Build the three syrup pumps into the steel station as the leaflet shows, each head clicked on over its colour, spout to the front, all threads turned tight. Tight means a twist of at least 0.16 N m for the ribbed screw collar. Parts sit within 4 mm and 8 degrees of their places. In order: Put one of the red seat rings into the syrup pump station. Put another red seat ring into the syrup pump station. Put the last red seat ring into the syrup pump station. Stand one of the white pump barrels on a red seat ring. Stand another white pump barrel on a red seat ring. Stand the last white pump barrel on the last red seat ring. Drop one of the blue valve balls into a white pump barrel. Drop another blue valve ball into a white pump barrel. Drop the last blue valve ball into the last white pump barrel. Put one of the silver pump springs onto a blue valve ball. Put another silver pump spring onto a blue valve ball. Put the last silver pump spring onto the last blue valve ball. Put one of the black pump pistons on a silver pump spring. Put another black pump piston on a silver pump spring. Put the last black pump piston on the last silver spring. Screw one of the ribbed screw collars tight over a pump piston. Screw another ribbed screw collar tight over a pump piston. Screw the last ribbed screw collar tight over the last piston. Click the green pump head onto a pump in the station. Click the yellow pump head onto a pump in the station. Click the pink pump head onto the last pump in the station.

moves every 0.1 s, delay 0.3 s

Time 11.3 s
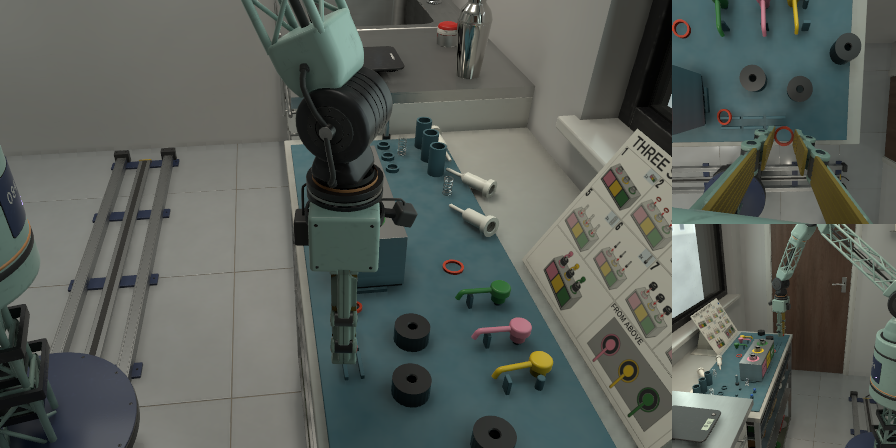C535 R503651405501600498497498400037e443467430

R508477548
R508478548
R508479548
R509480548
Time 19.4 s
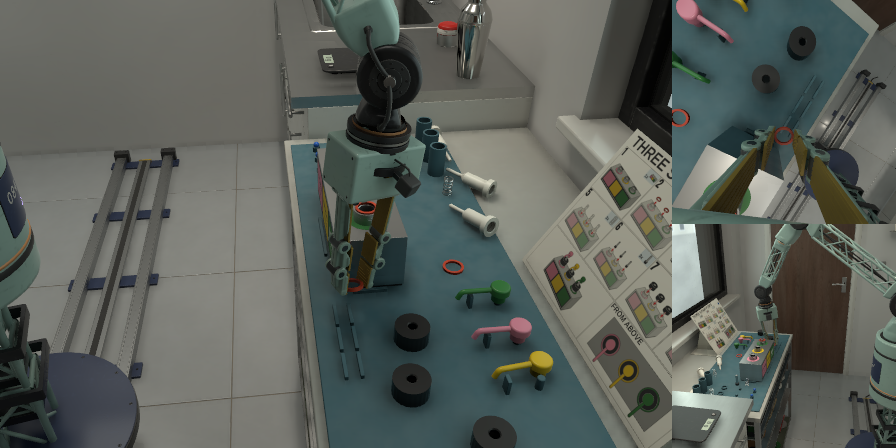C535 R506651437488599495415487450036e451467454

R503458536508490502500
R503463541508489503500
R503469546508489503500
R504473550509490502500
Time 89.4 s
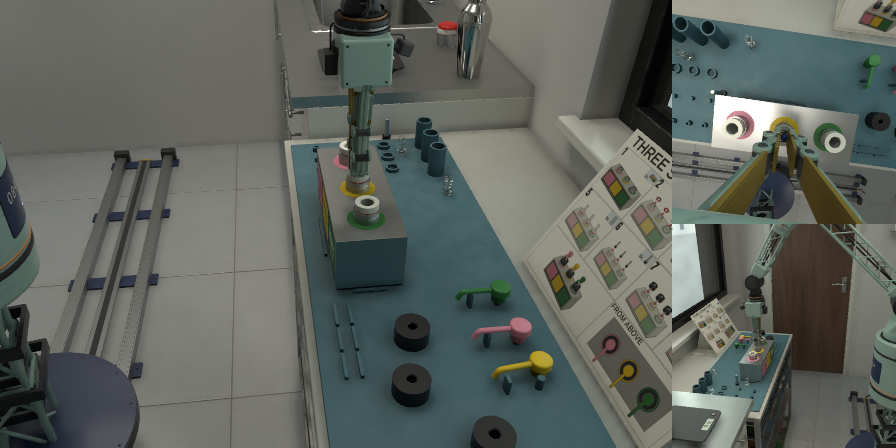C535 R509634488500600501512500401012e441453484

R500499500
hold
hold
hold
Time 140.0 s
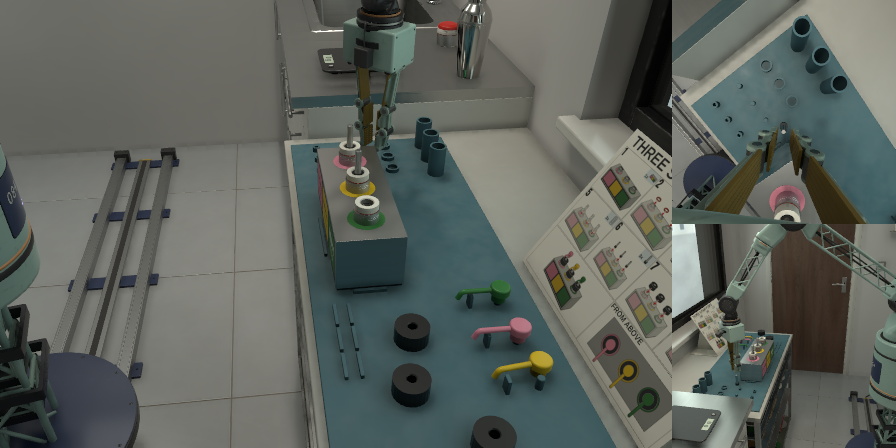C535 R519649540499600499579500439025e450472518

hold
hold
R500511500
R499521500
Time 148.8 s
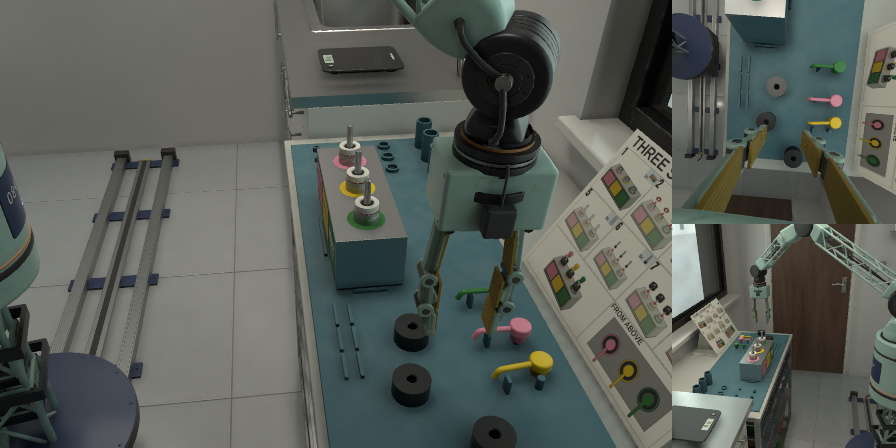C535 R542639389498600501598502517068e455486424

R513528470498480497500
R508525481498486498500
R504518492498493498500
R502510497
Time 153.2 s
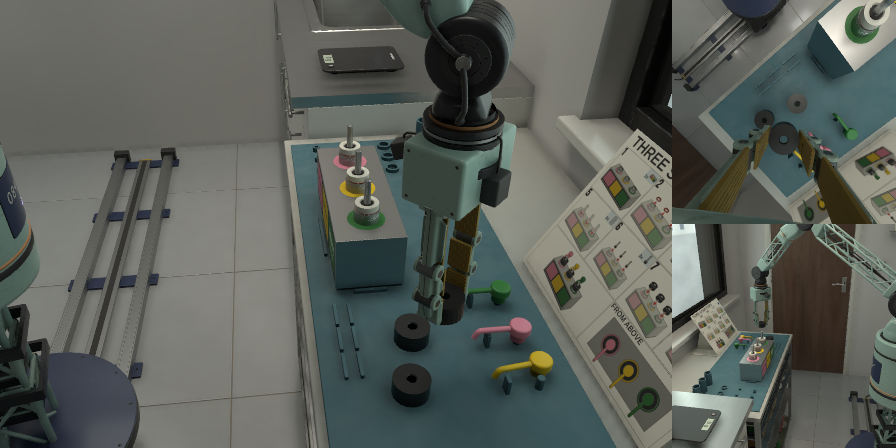C535 R534634409502600499563500577054e448469439

R482481546501492502500
R481482547501492502500
R481483546502492502500
R481485547502492502500
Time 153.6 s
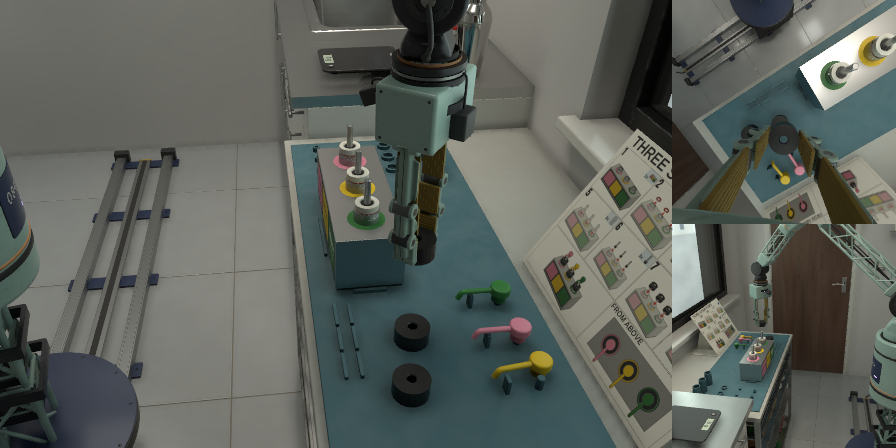C535 R526625429502600499552500585054e441457451

R480487548501492502500
R481490547501493502500
R485500537501495502500
R490508525502496502500
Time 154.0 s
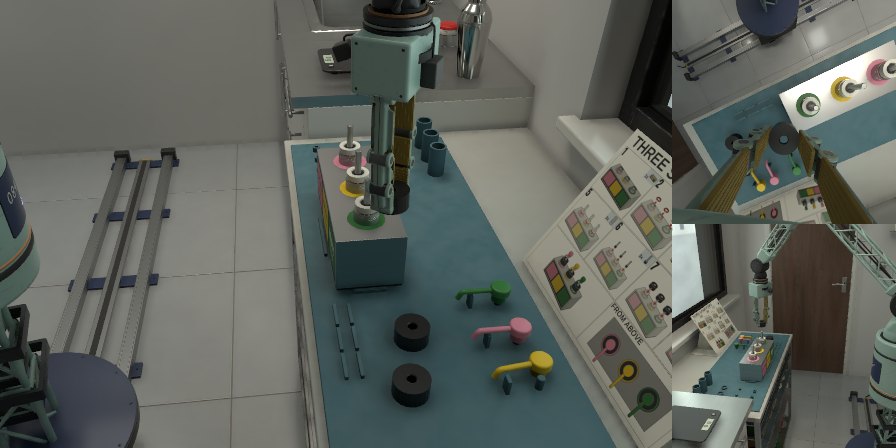C535 R518618449502600499542500591054e434447463

R496511512
R499508503
R500504499
hold
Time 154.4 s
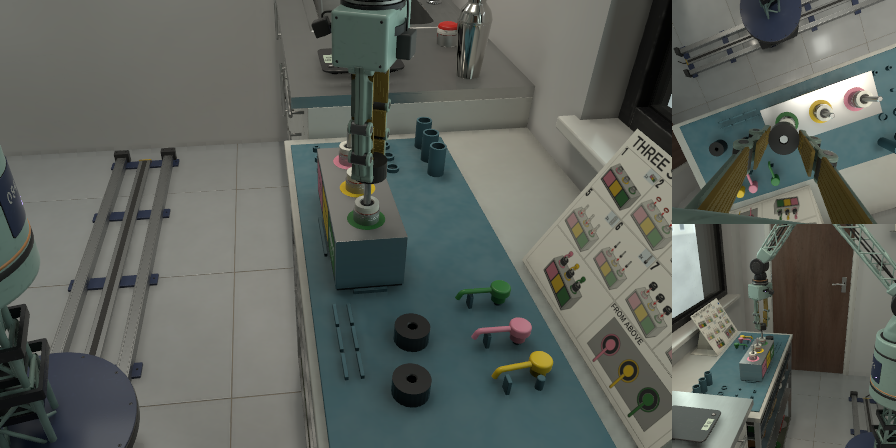C535 R512618464501600499535501594054e434446470

hold
hold
hold
R500510501499500500500
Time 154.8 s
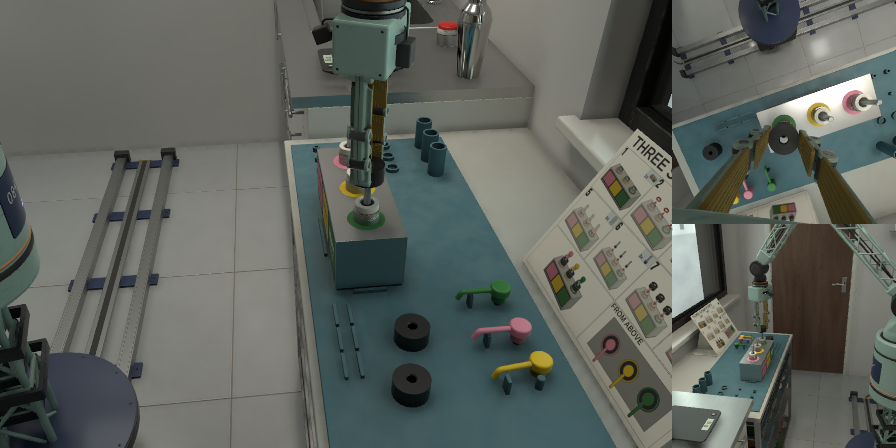C535 R512620464500600500535500594054e434446469

R501520501
R502525500
R501523500
R500520500
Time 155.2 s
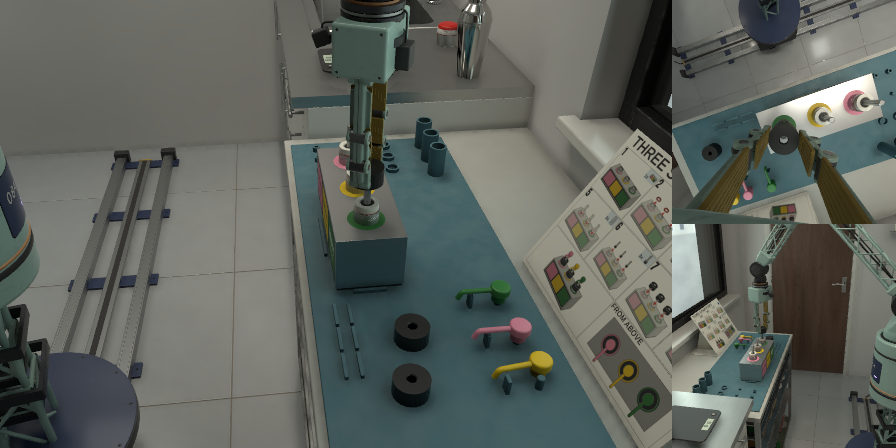C535 R512624464500600500535500594054e437449470

R499517500
R500512500
R500507500
R500504500
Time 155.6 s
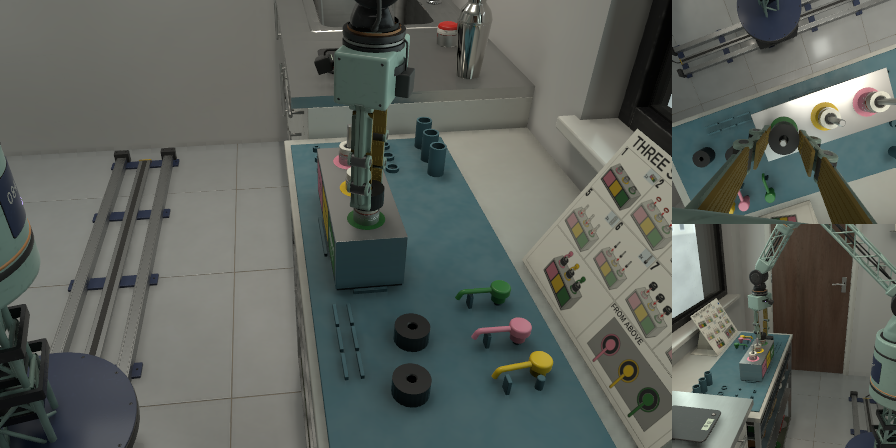C535 R512633464499600500535501594054e442454469

hold
hold
R501502500500517500500
R501502500500534499500
R500502500500540499500
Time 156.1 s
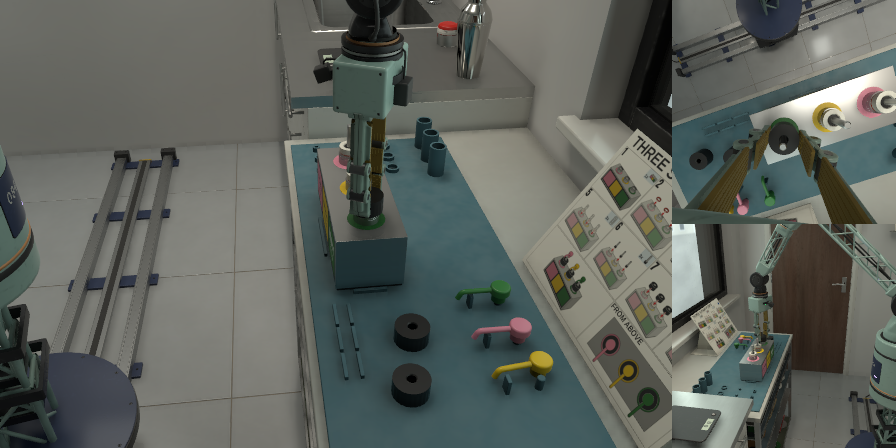C535 R512635464500600499535501594054e443455469

R500502500500540499500
R500502500500540499500
R500502500500540499500
R500502500500540499500
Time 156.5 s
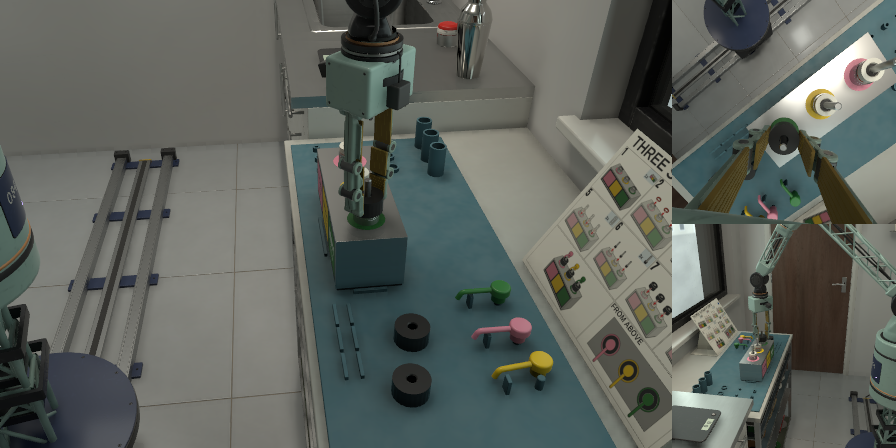C535 R512635464500600499574501567054e443455470

R500502499500540499500
R499502499500540499500
R499502499500540499500
R499502500500540499500
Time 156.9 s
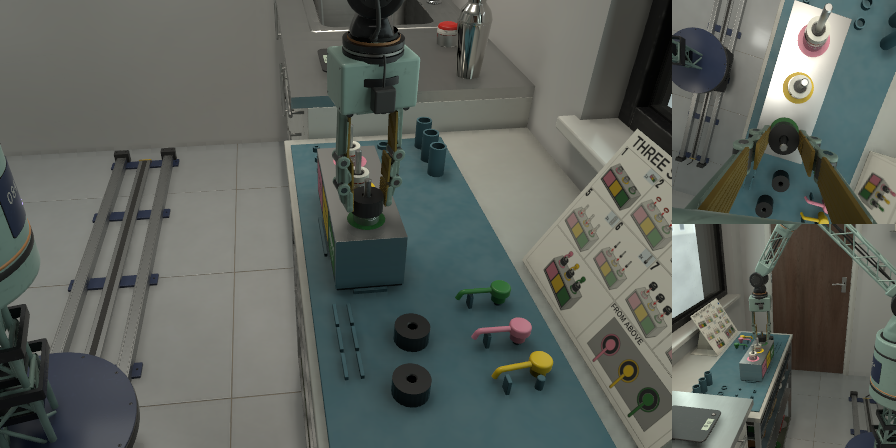C535 R512635464500600499599501513054e443455469

R499502500499541499500
R499502500499541499500
R498502499499540499500
R498502499499540499500
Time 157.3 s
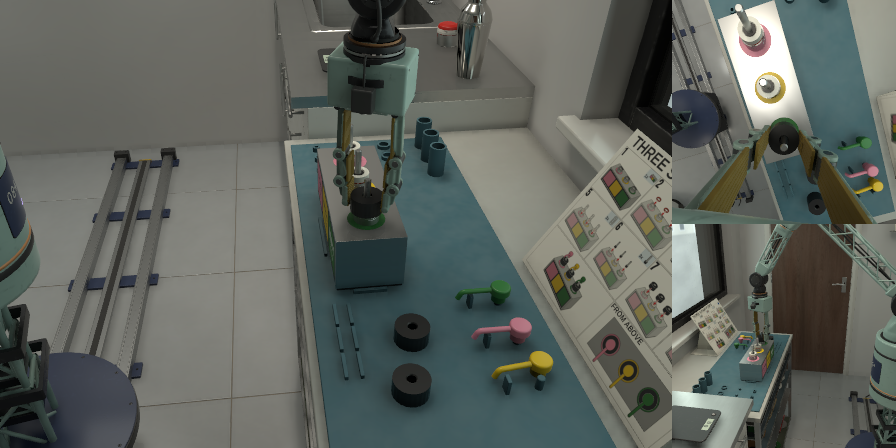C535 R513635464499600500589501454054e443455469

R498502500499540499500
R498502500499540499500
R498502500499541500500
R498502500499540500500
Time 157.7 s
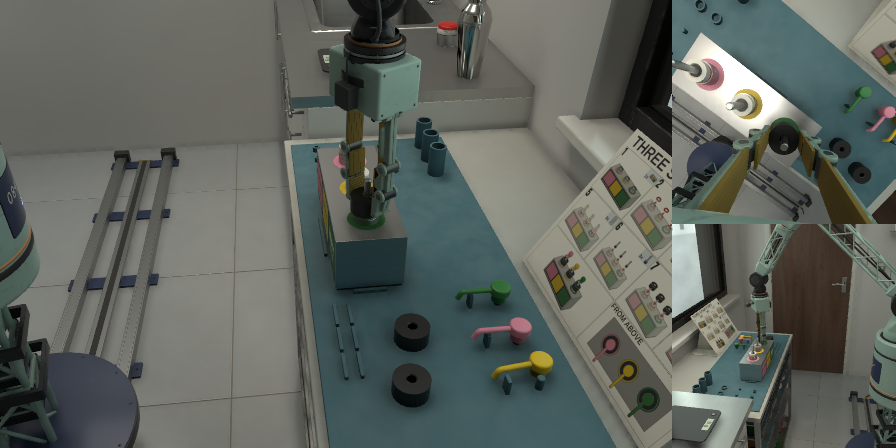C535 R513635464500600500547501412054e443455469

R498502501499540500500
R498502501499540501500
R498502501499540501500
R498502501500540501500
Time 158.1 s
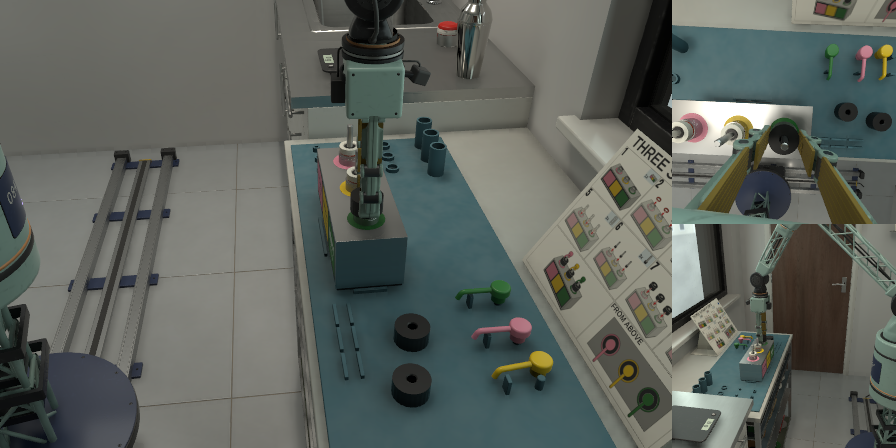C535 R513635464501600500488500401054e443455469

R498502501500540501500
R498502501500541501500
R498502502500540501500
R499502502500540501500
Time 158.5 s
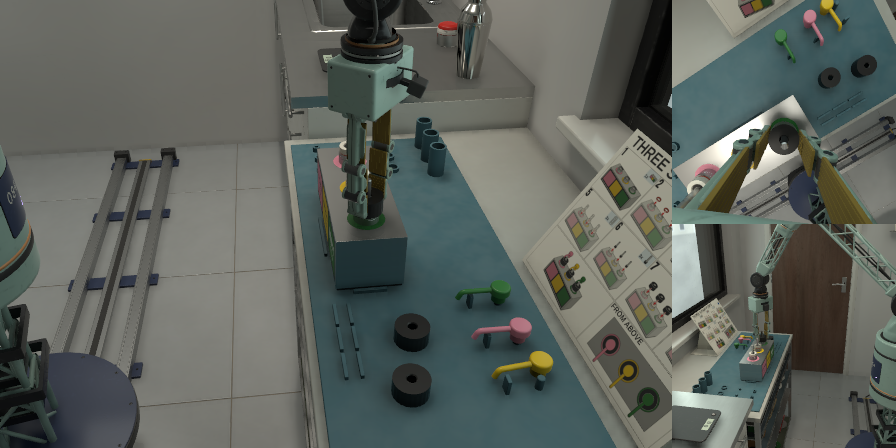C535 R513635463501600500434500425054e443455469

R499502502500540500500
R499502502501540500500
R499502502501540500500
R499502502501540500500
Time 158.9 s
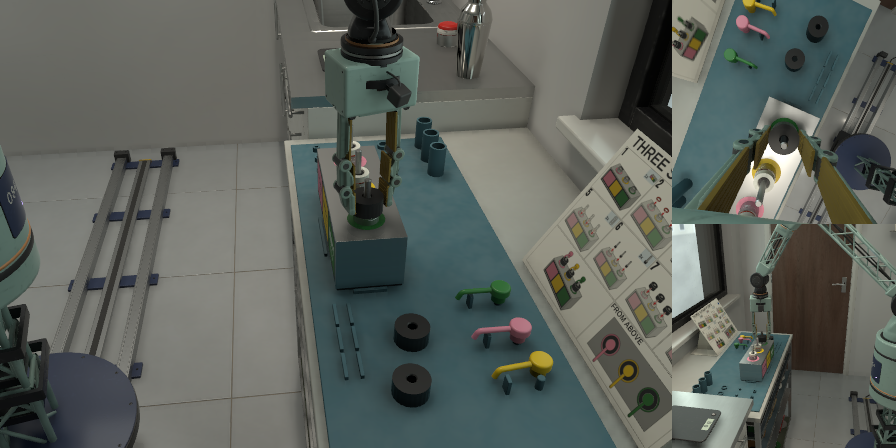C535 R512635463501600499403500477054e443455469

R499502502501541500500
R500502502501540499500
R500502502501540499500
R500502502501540499500
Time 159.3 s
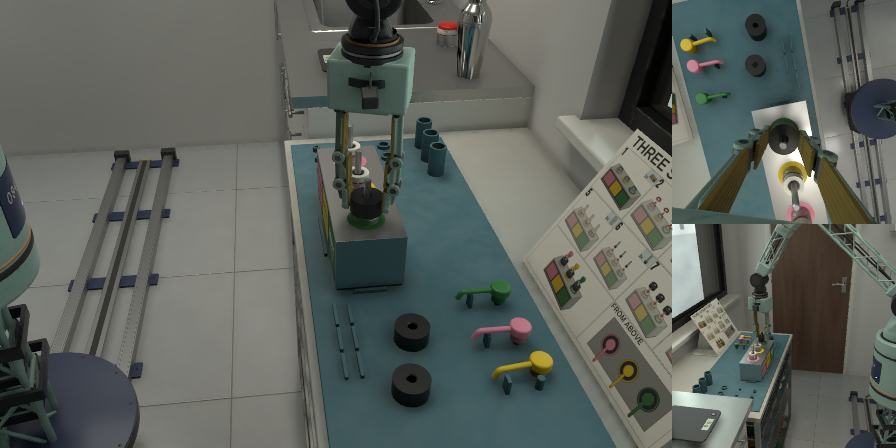C535 R512635463500600499407500537054e443455469

R500502502501540499500
R500502501500540499500
R500502501500534499500
R500502501500519499500
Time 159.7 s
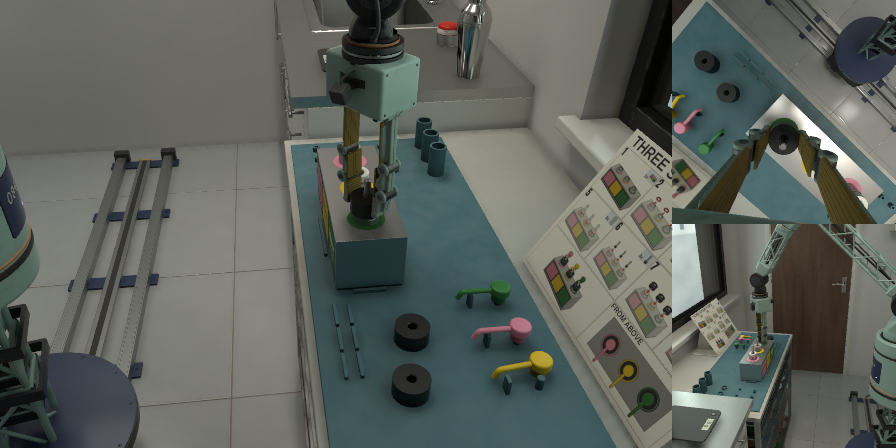C535 R512635463500600499444500583054e443455469

hold
hold
R500500500500500500500
hold
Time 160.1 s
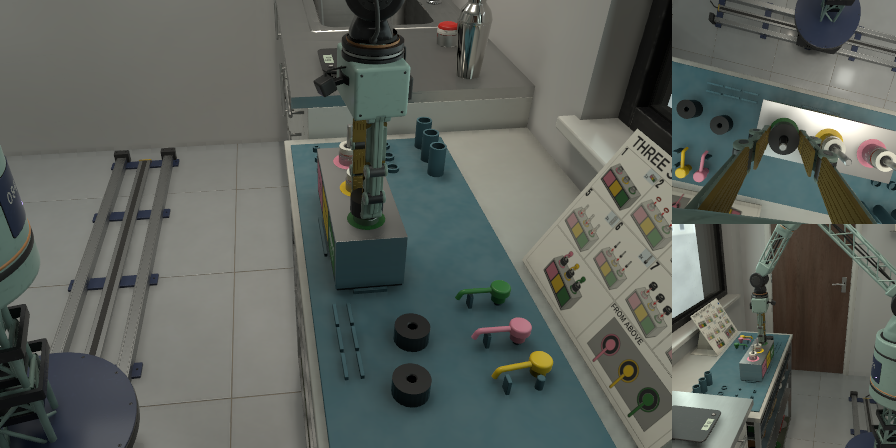C535 R512635464500600499480500598054e443455469

hold
hold
R500500500500500500511
hold
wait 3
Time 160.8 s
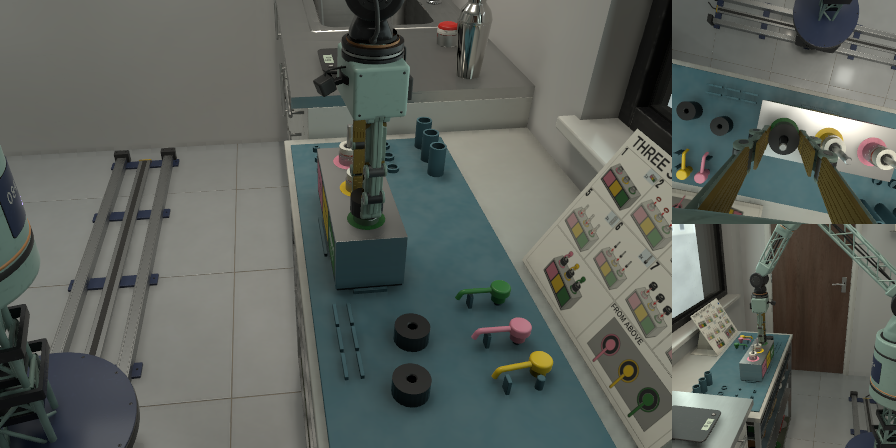C535 R512635464499600500480500598054e443455469

R500501500500489500500
R500501501500473500500
R500501501500462500500
R500501500500460500500
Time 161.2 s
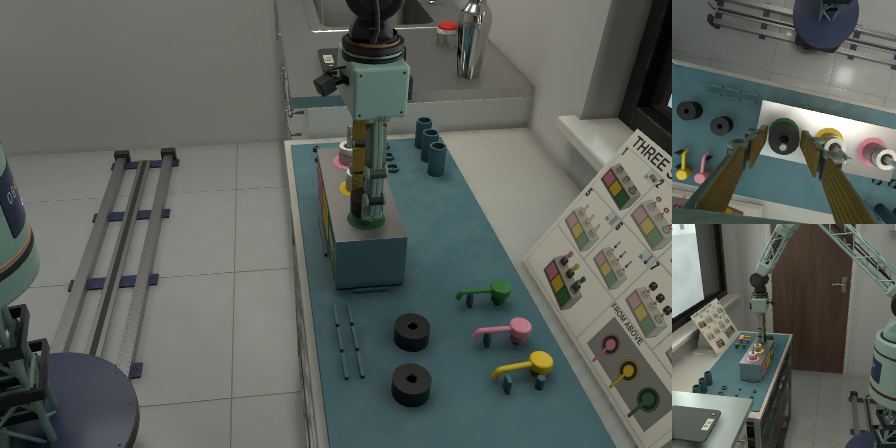C535 R512635464500600499474500597065e443455469

R500501500500460500500
R500500500500460500500
R500500500500460500500
R500500500500460500500
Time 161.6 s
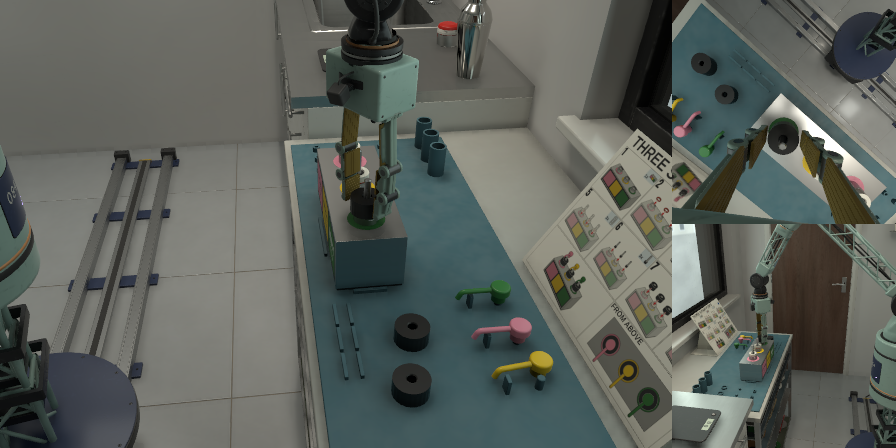C535 R512636464500600499425501566065e443455469

R500500500500460501500
R500500500500460501500
R500500500500461500500
R500500500500461500500
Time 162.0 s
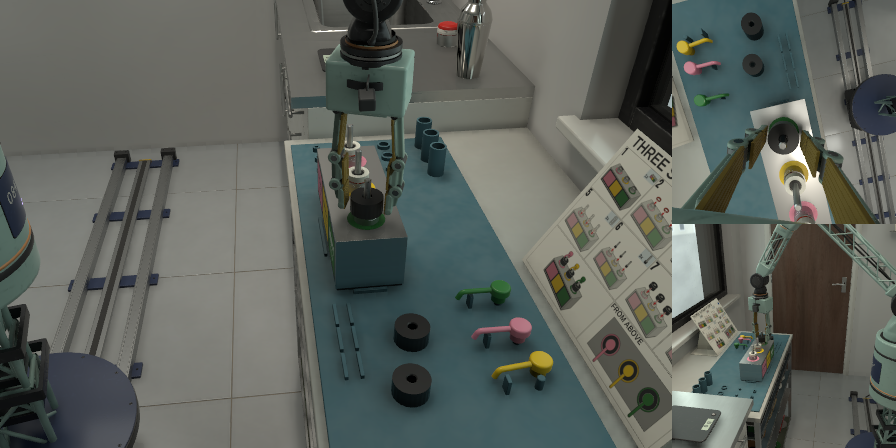C535 R512636464500600499400500510065e443455469

R500499500500460500500
R501500500500460501500
R500500500500460501500
R500500500500460500500
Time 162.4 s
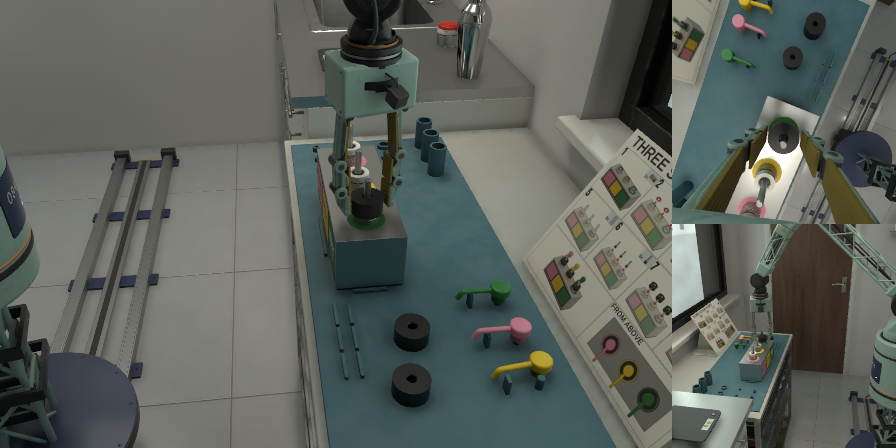C535 R512636464500600499413500451065e443455469

R500500500500460500500
R500500500500460500500
R500501500500460500500
R499500500500460500500
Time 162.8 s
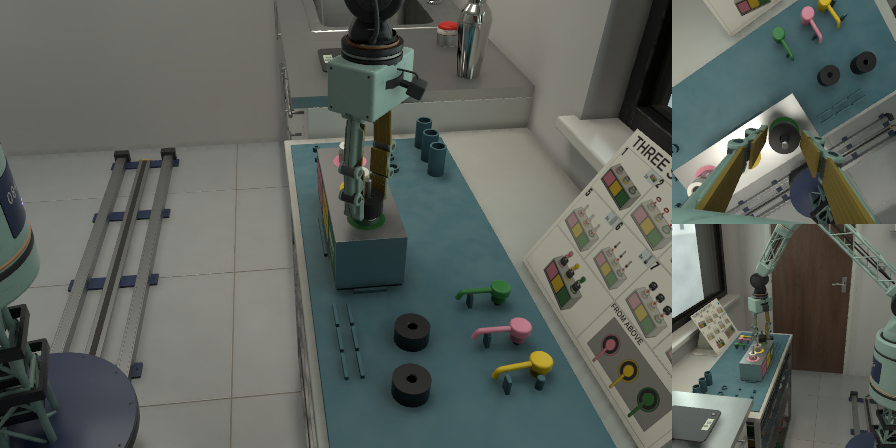C535 R512636464500600499457500409065e443455469

R500500500500460501500
R500500500500460501500
R500500500500460500500
R500500500500461500500
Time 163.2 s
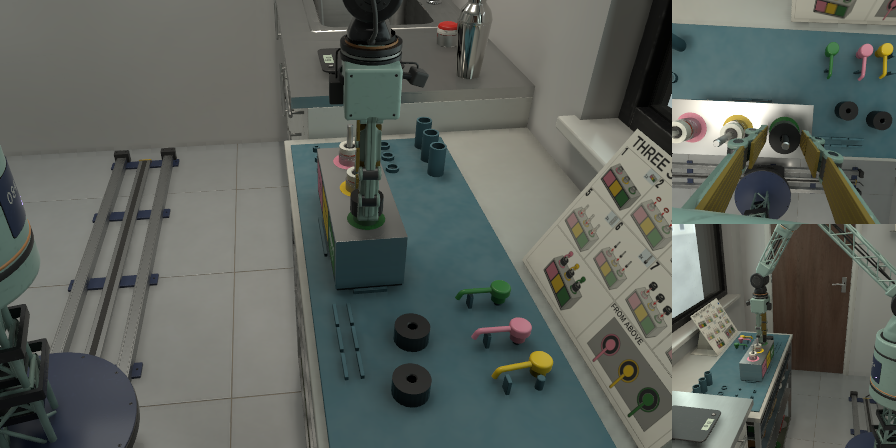C535 R512636464500600500517500402065e443455469

R500500500500460500500
R500500500500460500500
R500500499500460500500
R500500500500460500500
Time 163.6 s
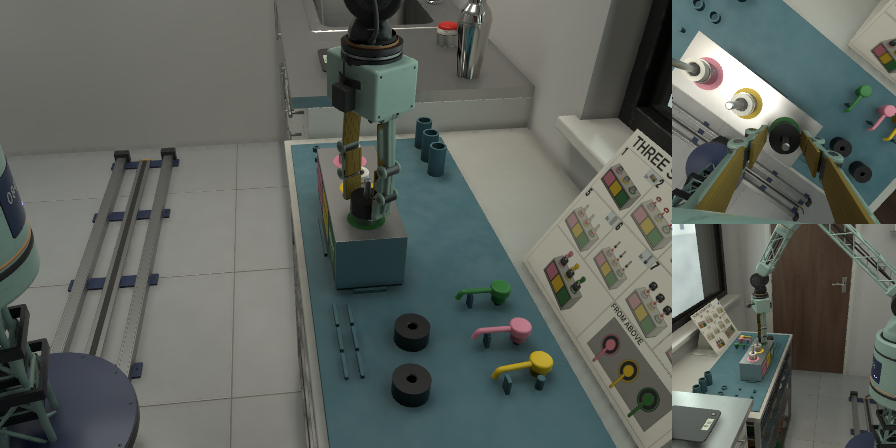C535 R512636464500600500571500430065e443455469

R500500500500460500500
R500500500500460500500
R500500500500461500484
R500500500500474500500
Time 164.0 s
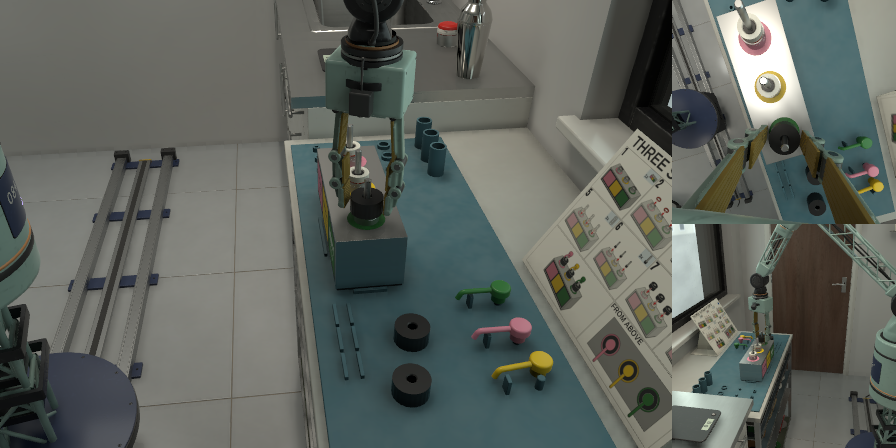C535 R512636464500600500599500484065e443455469

R500499500500490500500
hold
R500501500
hold
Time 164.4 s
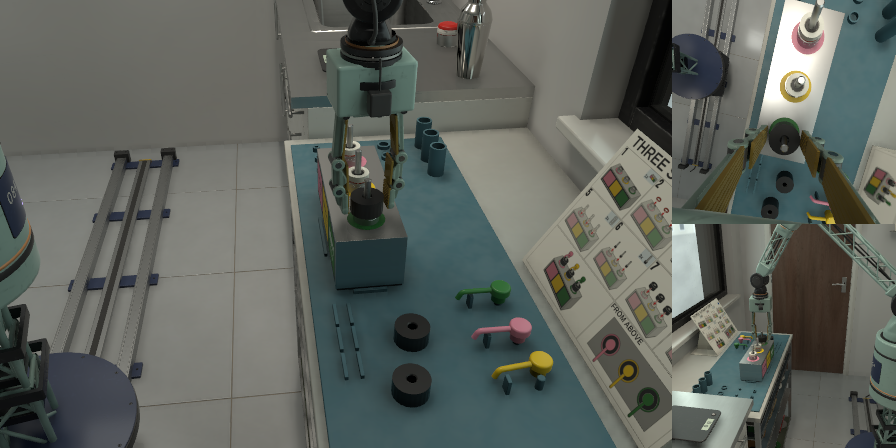C535 R512636464501600500597499523055e443455469

R499501500500502501494
R499501500500514501500
R499501500500530500500
R499501500500539500500
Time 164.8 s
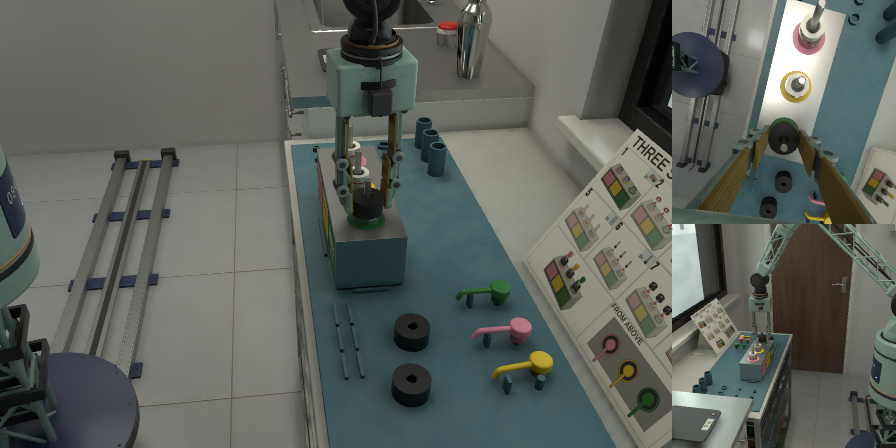C535 R512636464501600500598500522054e443455469

R499501500500541500500
R499501500500541500500
R499501500500540500500
R499501500500541500500
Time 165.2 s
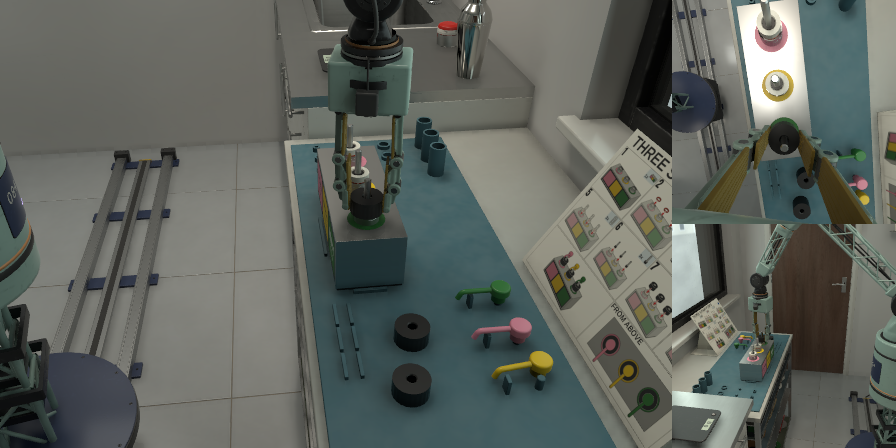C535 R512636464501600499595499470054e443455469

R499501500500541500500
R499501500500540500500
R499501500500541500500
R499501500500541500500
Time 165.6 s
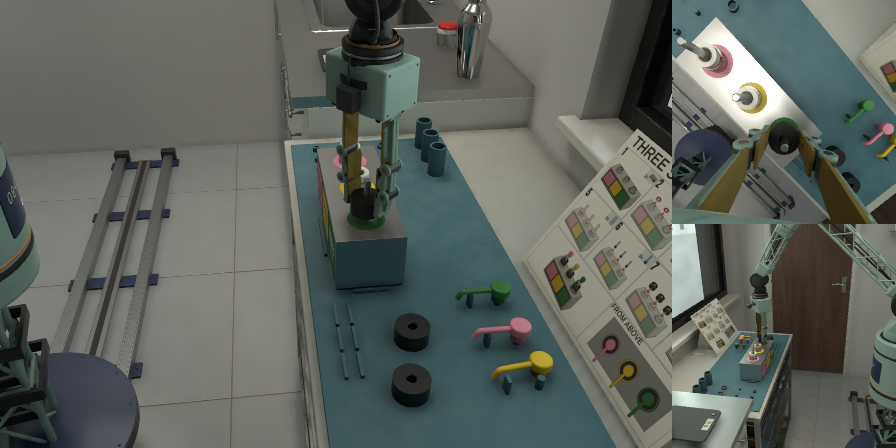C535 R513636464500600499561499421054e443455469

R498501500500540500500
R498501500500541499500
R498501500500541499500
R499501500500541500500
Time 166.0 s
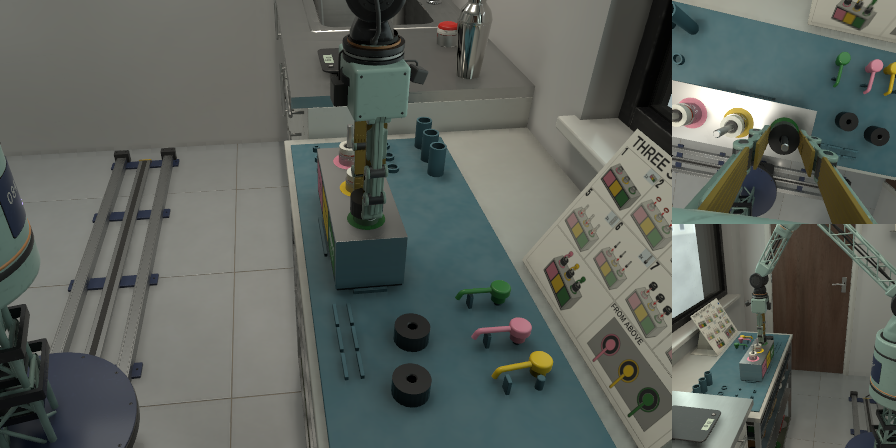C535 R513636464500600499504499400054e443456469

R499501501500541501500
R499501501501541501500
R499501501501540500500
R499501501500540500500
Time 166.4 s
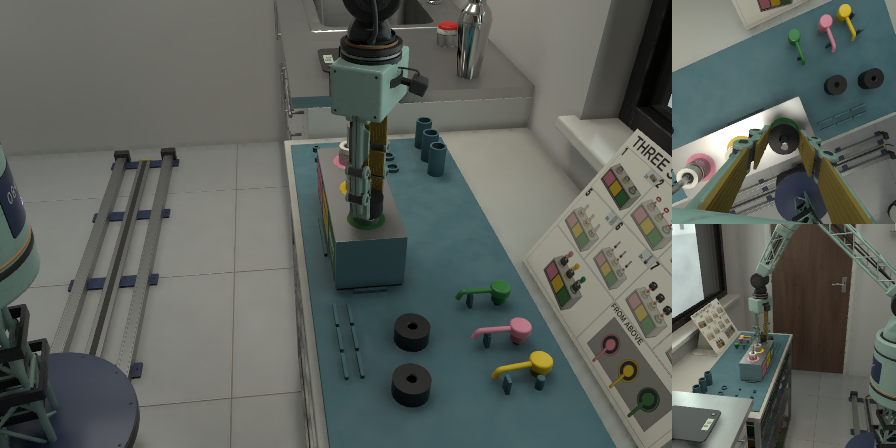C535 R512636464501600499445500416054e443455469

R499501501500541500500
R499501501501541500500
R499501501501541500500
R499501501501541500500
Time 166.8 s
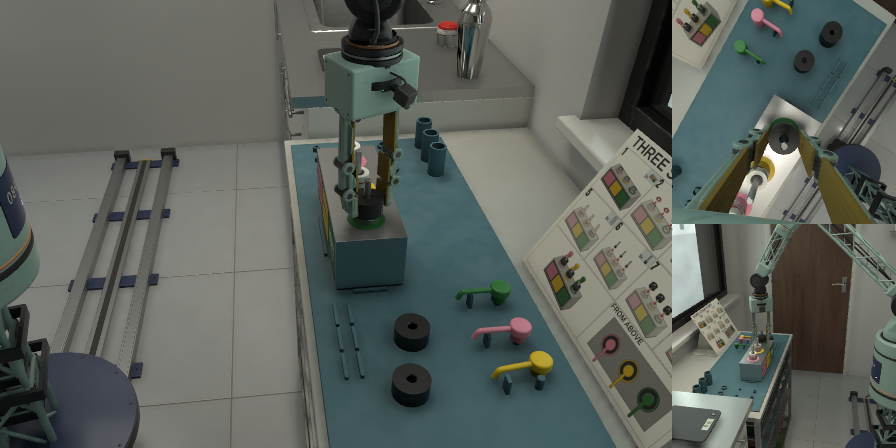C535 R512636464500600499407500463054e443456470

R499501501501541499500
R499501501500541499500
R499501501500541499500
R499501501500541499500
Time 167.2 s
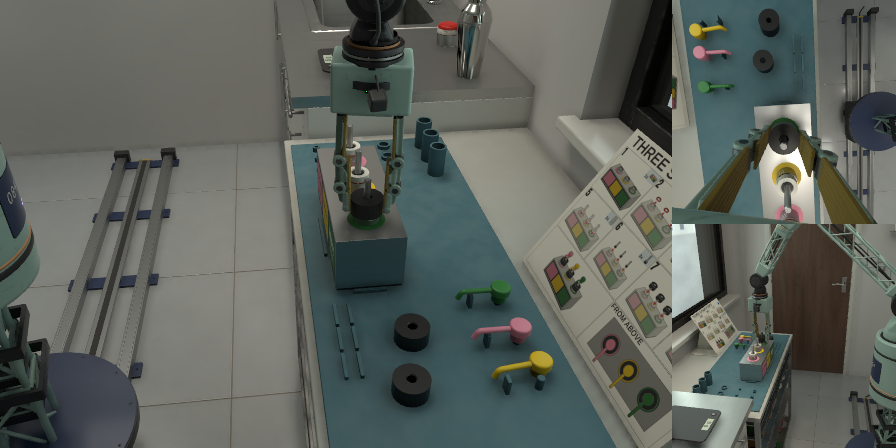C535 R512636463500600500403500523054e443456469

R500501501501540499500
R500501501500540500500
R500501501500541500500
R500501501500539499500
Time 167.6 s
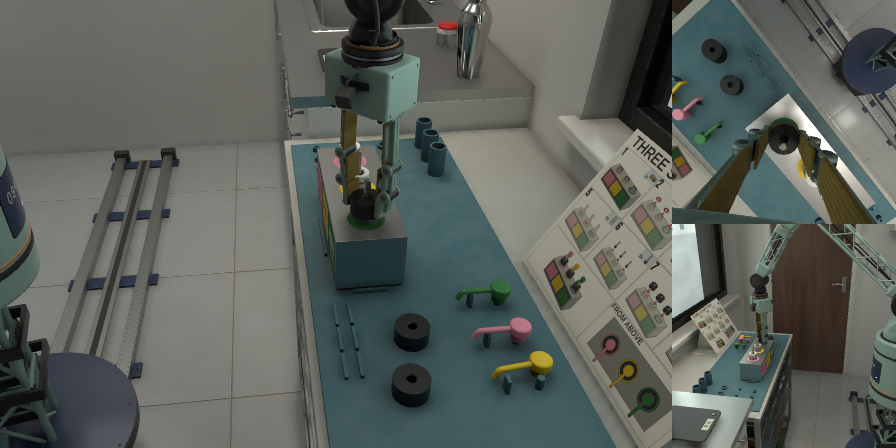C535 R512636464500600499434500575054e443456469

R500501501500524499500
hold
hold
hold
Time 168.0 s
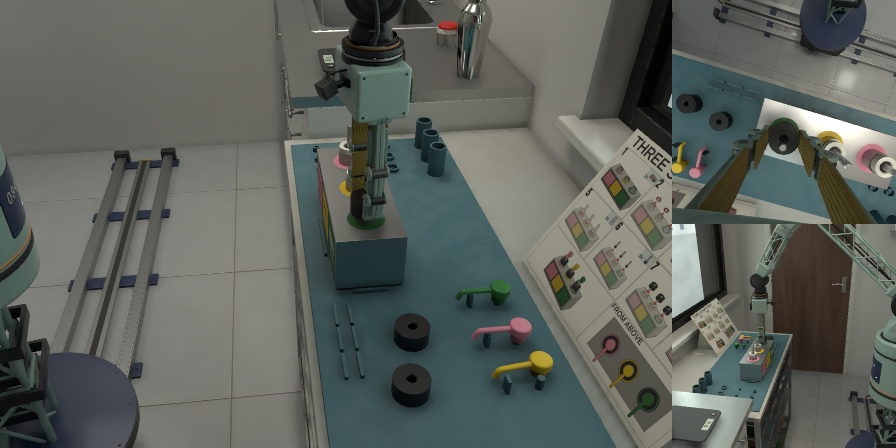C535 R512636464500600499480501598054e443456469

R500500500
hold
hold
hold
R500500500500500500511
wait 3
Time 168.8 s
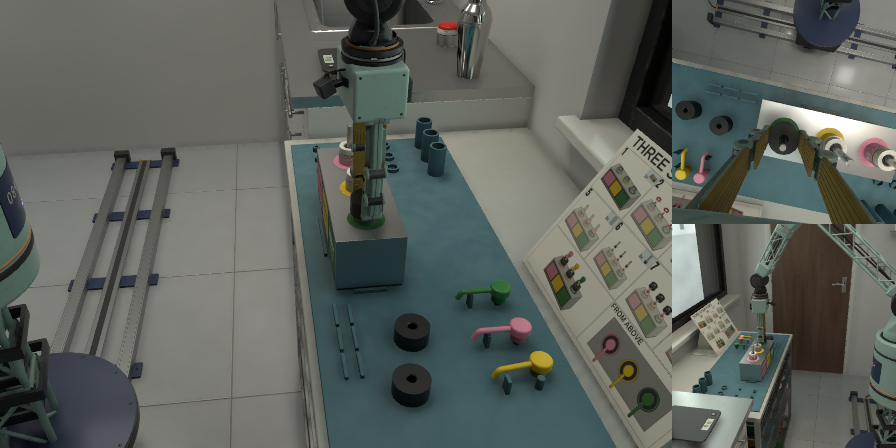C535 R512636464500600500480500598054e443456469

R500500500500494500500
R500500501500478500500
R500500501500465500500
R500501500500460500500
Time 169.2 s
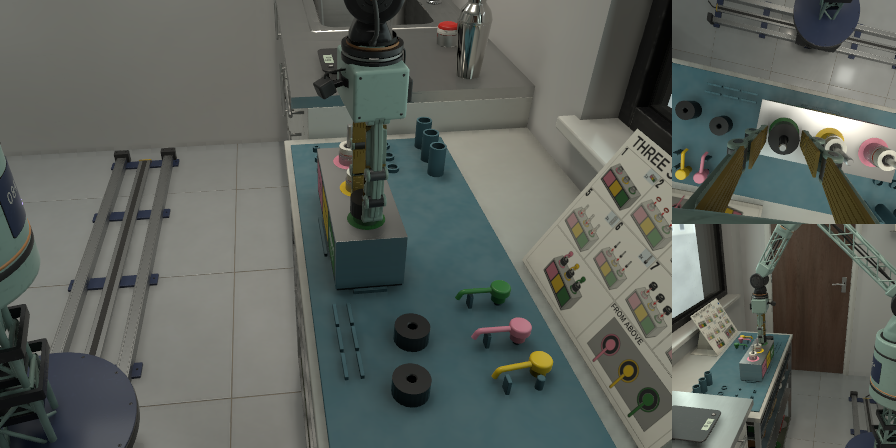C535 R512636464500600500479500598065e443456469

R500501500500459500500
R500500500500460500500
R500499500500460501500
R500500500500460501500
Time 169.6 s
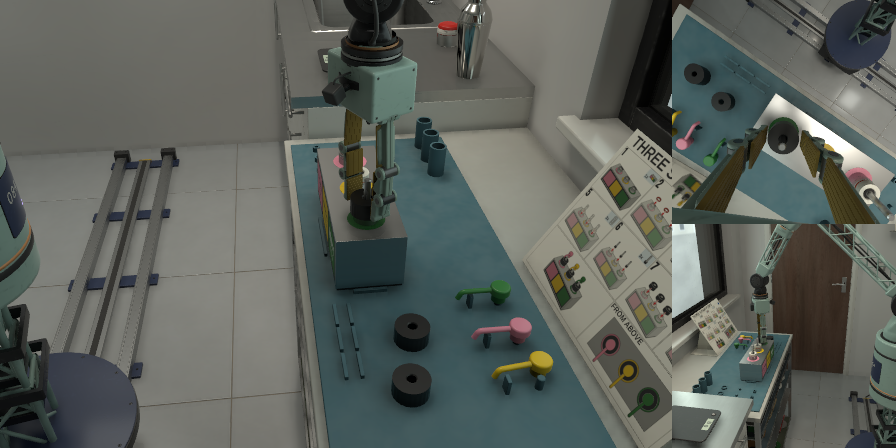C535 R512637464500600500433501574065e444456469

R500501500500460500500
R500500500500461500500
R500499500500460500500
R500500500500460500500
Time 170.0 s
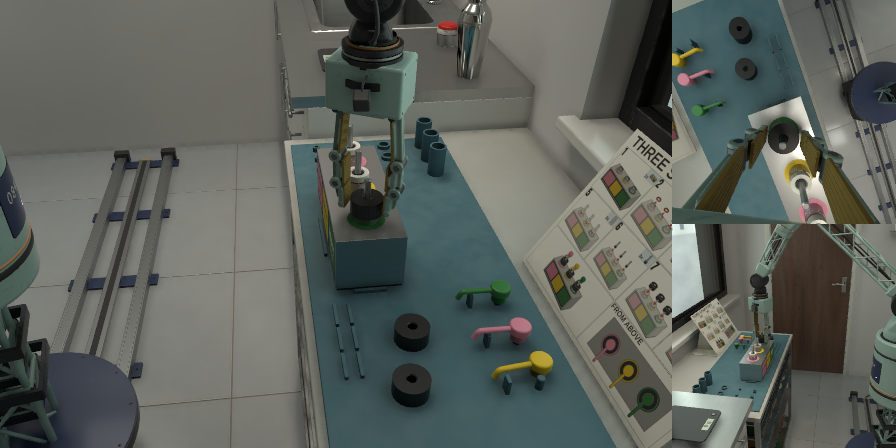C535 R512637464500600500402500522065e444456469

R500500500500460500500
R500500500500460500500
R500500500500460501500
R500500500500461501500
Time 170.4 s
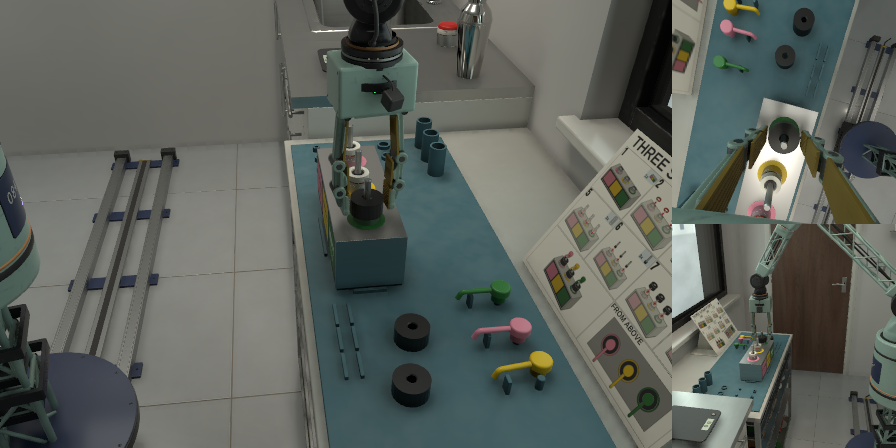C535 R512636464500600500408500462065e443456469

R500500500500461500500
R500500500500460500500
R500500500500460500500
R500501500500460500500
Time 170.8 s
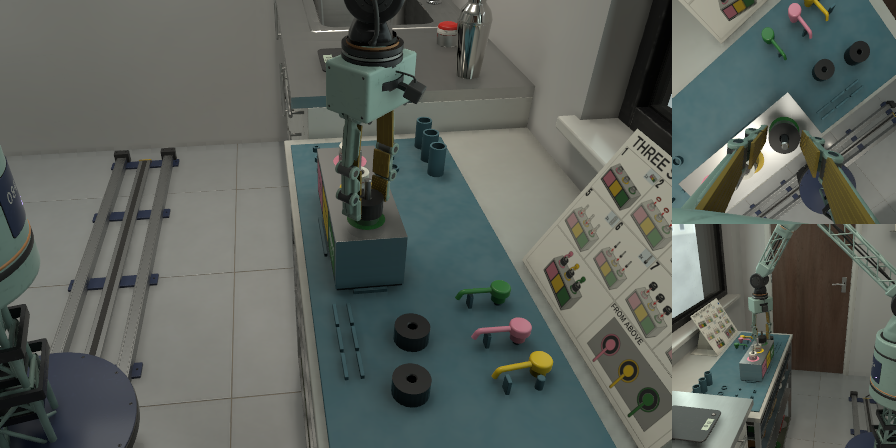C535 R512636464500600500446500416065e444456469

R500500499500460500500
R500499500500460500500
R500500500500460500500
R500500500500460500500
